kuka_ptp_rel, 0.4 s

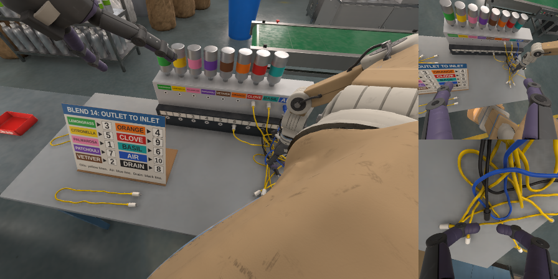R joints -22 86 -28 102 -51 -6 -144, 106 -515 64, -18 10 -98, -46 -89 0, 26, tips 0 -22 130, 0 21 131. L joints 138 -10 -105 71 -35 42 -120, 365 -166 555, 11 -57 -82, -83 -51 25, 126, tips 0 75 146, 0 -74 147. Torso joints 662. Base. Head -45 52. Camera 67 -57 704, 43 -43 -79, -71 -71 0

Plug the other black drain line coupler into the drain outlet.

R: PTP_REL {A1 5.54, A2 -11.29, A3 -1.42, A4 -10.22, A5 -4.12, A6 -4.67, A7 -9.06}
